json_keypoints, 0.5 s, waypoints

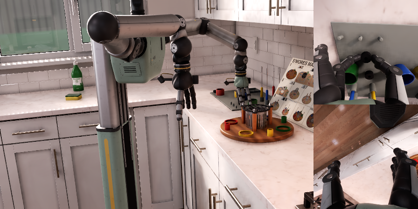R 338 -358 193, 0 0 -100, 0 100 0, 126, tips 0 -75 145, 23 74 147, 0 74 147, -23 74 147. L 475 397 27, 0 0 -100, -38 92 0, 21, tips 0 21 144, 23 -92 138, 0 -18 146, -23 -95 135. Base. Camera 661 -1651 573, -30 92 -26, 95 30 -7
{"right": {"points": [338.4, -357.5, 312.7, 338.0, -430.7, 192.8, 338.2, -284.6, 192.6], "thumb": [0.0, -75.3, 145.1], "index": [23.0, 73.7, 146.7], "middle": [0.0, 73.7, 146.7], "ring": [-23.0, 73.7, 146.7]}, "left": {"points": [475.7, 397.8, 146.8, 467.5, 416.1, 26.8, 483.1, 378.4, 26.9], "thumb": [0.0, 20.9, 144.5], "index": [23.0, -92.2, 137.6], "middle": [0.0, -17.7, 146.0], "ring": [-23.0, -95.4, 135.0]}, "base": [0.0, 0.0, 0.000]}

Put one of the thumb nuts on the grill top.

{"right": {"points": [338.5, -357.5, 312.7, 338.1, -430.6, 192.7, 338.3, -284.5, 192.6], "index": [23.0, 73.6, 146.8], "middle": [0.0, 73.6, 146.8], "ring": [-23.0, 73.6, 146.8]}, "left": {"points": [480.9, 380.4, 154.9, 474.7, 391.7, 34.9, 486.2, 368.0, 34.9], "thumb": [0.0, 16.9, 143.5], "index": [23.0, -87.9, 140.3], "middle": [0.0, -12.0, 144.2], "ring": [-23.0, -82.6, 142.2]}, "base": [-0.1, 0.0, 0.000]}
